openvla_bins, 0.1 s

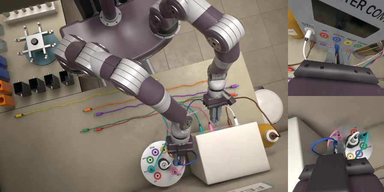R 137 257 1034, 4 80 60, -100 8 -4, 12. L 310 97 1136, 10 86 51, -95 23 -20, 12. Base. Camera 1343, 0 -15 -99

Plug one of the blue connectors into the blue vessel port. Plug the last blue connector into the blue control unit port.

128 128 129 127 128 128 0 128 129 129 128 128 128 0 128 128 128
